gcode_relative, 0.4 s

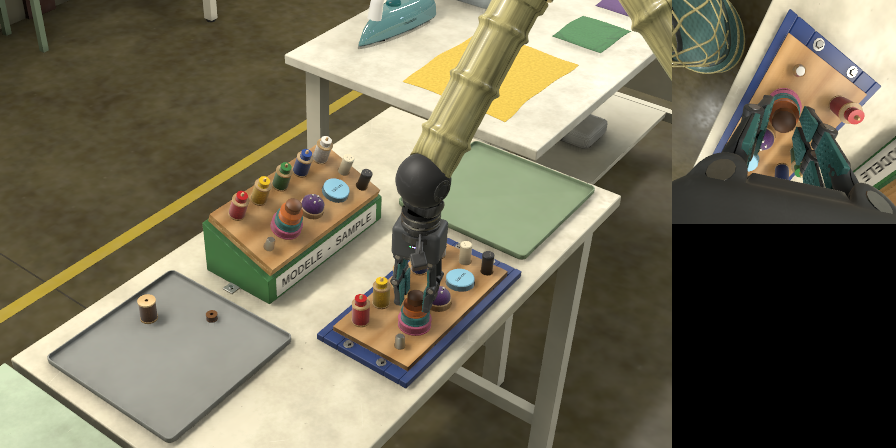R 592 -281 95, 0 -1 -100, 96 -27 0, 36. Base. Camera 578 1019 1204, 9 -80 -60, -99 -11 0

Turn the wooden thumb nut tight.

G91 G1 X0.2 Y0.2 Z-0.4 A0.0 B0.0 C16.5 S36.5
